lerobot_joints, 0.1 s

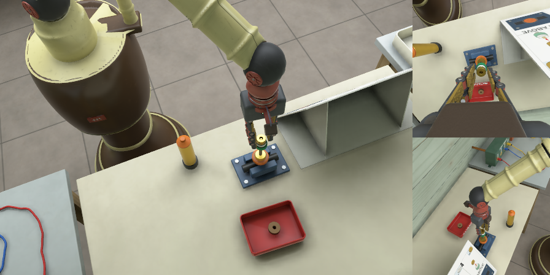R joints -48 30 25 71 0 54 -133, 491 504 184, 0 0 -100, -1 100 0, 33. Torso joints 246. Camera 932 381 995, -50 -2 -87, 16 98 -11
{"j1.pos": -47.6, "j2.pos": 29.6, "j3.pos": 25.0, "j4.pos": 70.6, "j5.pos": -0.1, "j6.pos": 54.4, "j7.pos": -133.0, "grip.pos": 25, "t1.pos": 245.8}

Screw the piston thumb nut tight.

{"j1.pos": -47.6, "j2.pos": 29.8, "j3.pos": 24.9, "j4.pos": 70.4, "j5.pos": 0.0, "j6.pos": 54.6, "j7.pos": -159.3, "grip.pos": 14, "t1.pos": 245.8}
